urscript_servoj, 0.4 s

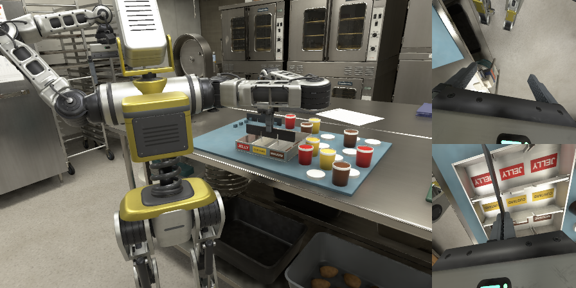R joints 90 137 -85 139 -86 94 -31, 133 -449 109, -1 0 -100, 55 -84 0, 3. L joints 146 38 -94 115 -38 98 -101, 256 114 347, 0 0 -100, 0 100 0, 110. Torso joints 432. Base. Camera -835 53 465, 90 -25 -36, -29 -95 -6
servoj([1.5721, 2.3896, -1.4749, 2.4258, -1.4973, 1.6409, -0.5406]) # right
rq_move(248) # right
servoj([2.5396, 0.6621, -1.6469, 2.0065, -0.6562, 1.7138, -1.7548]) # left
rq_move(0) # left
set_torso([0.432])
set_base([0.000, 0.000, 0.0000])

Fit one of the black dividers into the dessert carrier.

servoj([1.5562, 2.3914, -1.6485, 2.4238, -1.6304, 1.5098, -0.5515]) # right
rq_move(254) # right
servoj([2.5435, 0.6593, -1.6443, 1.9949, -0.6514, 1.7228, -1.7577]) # left
set_torso([0.428])
set_base([0.000, 0.000, 0.0002])
